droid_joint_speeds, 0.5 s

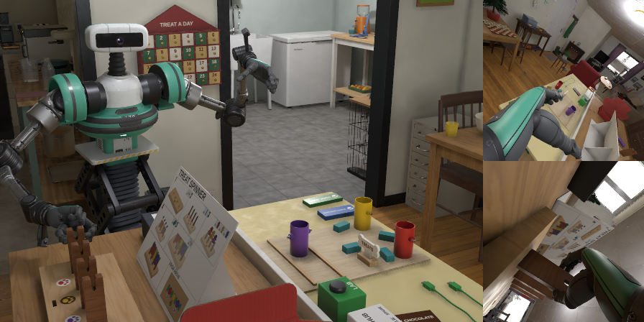R joints 24 57 -23 79 -19 20 -13, 641 -419 926, 97 -25 -5, 25 97 -2, 39, tips 15 18 125, 24 71 126, 6 71 126, -10 43 56, -22 42 51. L joints 33 55 20 124 67 -81 93, 478 308 1233, 55 -75 -37, -77 -62 13, 96, tips 15 12 123, 21 -106 124, 4 -106 125, -13 -107 122, -28 -104 102. Torso joints 238. Base. Camera 1977 -842 1592, -77 55 -32, 59 81 -1

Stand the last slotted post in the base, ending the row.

[-0.34, 0.11, 0.24, 0.33, 0.10, -0.17, -0.03, 0.49, -0.002, -0.033, 0.004, 0.001, 0.025, 0.002, 0.000, 0.025, 0.004, 0.000, -0.002, 0.003, 0.001, -0.002, 0.002, -0.01, 0.00, 0.01, 0.00, 0.00, 0.00, 0.00, 0.00, 0.000, 0.000, 0.000, 0.000, 0.000, 0.000, 0.000, 0.000, 0.000, 0.000, 0.000, 0.000, 0.000, 0.000, 0.000, 0.000, 0.000, 0.000, 0.000]
